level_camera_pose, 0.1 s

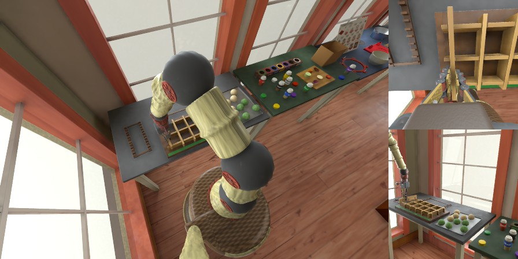R -168 832 417, 0 100 0, 90 0 44, 9. Base. Camera 1726, 0 87 50, 100 0 0
R458708354500600500590500544009 B500500500

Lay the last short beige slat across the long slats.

R458712354500600500590500544000
